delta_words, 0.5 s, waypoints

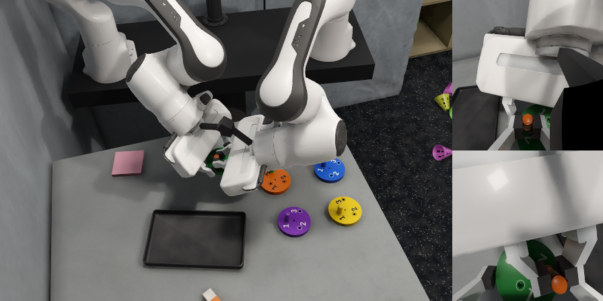R -77 857 715, 58 77 -29, -45 0 -89, 74. L -74 831 690, -88 42 21, 24 0 97, 11. Camera 956, -5 76 65, 100 7 0

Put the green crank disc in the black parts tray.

R up 1 tipaway 0 close 10 L down 8 away 1 ccw 9 close 11
